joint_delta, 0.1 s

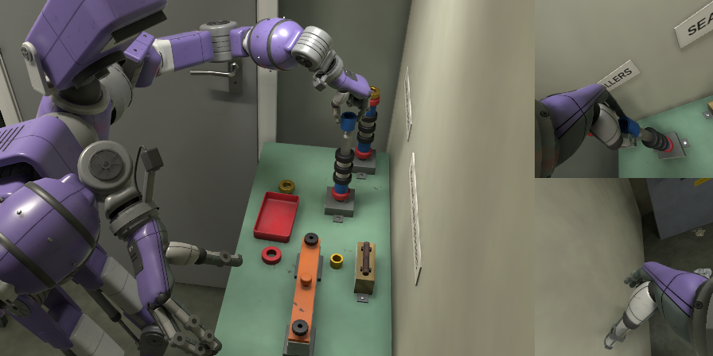R joints 42 94 14 144 63 -106 162, 397 -376 1258, 85 7 -52, -7 -97 -25, 96, tips 15 -12 123, 21 106 124, 4 106 125, -13 107 122. L joints 85 61 -53 105 48 -89 48, 545 341 1066, -4 11 -99, -96 -29 0, 19, tips 15 -22 124, 15 -67 126, 7 -44 63, -10 -42 56. Torso joints 472. Base. Camera 519 -823 1852, -11 75 -65, 99 15 0

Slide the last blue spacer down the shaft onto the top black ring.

R501499500500500499500500 L485501497498492515504485t501488498i502512497m500500500r500500501 B500500500
